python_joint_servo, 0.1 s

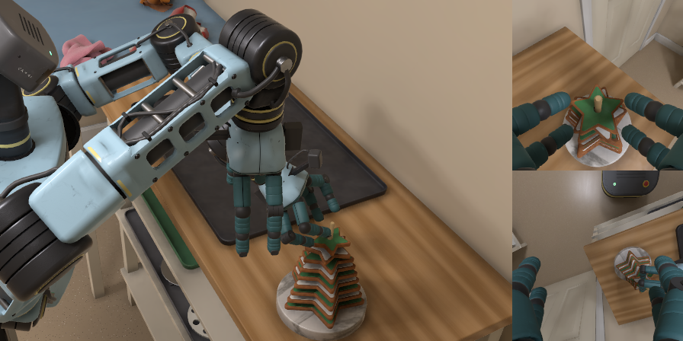R joints -17 145 50 75 140 -115 -60, 399 -259 369, 0 0 -100, 0 100 0, 112, tips 19 -66 131, 19 66 131, -19 66 131, -19 -66 131. L joints 115 11 -96 94 -110 65 -21, 544 -104 182, 68 -30 -67, -41 -91 0, 47, tips 19 31 115, 19 -32 116, -19 -32 116, -19 32 116. Torso joints 552. Base. Camera 310 -882 912, 12 78 -61, 99 -12 4
right.servo_j([-0.295, 2.533, 0.865, 1.304, 2.452, -2.011, -1.048])
right.gripper.move(0.112)
right.move_thumb(0.019, -0.066, 0.131)
right.move_index(0.019, 0.066, 0.131)
right.move_middle(-0.019, 0.066, 0.131)
right.move_ring(-0.019, -0.066, 0.131)
left.servo_j([1.999, 0.192, -1.671, 1.646, -1.924, 1.129, -0.366])
left.gripper.move(0.047)
left.move_thumb(0.019, 0.031, 0.115)
left.move_index(0.019, -0.032, 0.116)
left.move_middle(-0.019, -0.032, 0.116)
left.move_ring(-0.019, 0.032, 0.116)
torso.move(0.552)
base.move(0.000, 0.000, 0.000)

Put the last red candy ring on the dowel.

right.servo_j([-0.295, 2.534, 0.866, 1.304, 2.452, -2.011, -1.047])
left.servo_j([2.073, 0.304, -1.632, 1.836, -1.875, 1.219, -0.280])
left.gripper.move(0.030)
left.move_thumb(0.019, 0.022, 0.109)
left.move_index(0.019, -0.022, 0.109)
left.move_middle(-0.019, -0.023, 0.109)
left.move_ring(-0.019, 0.022, 0.109)
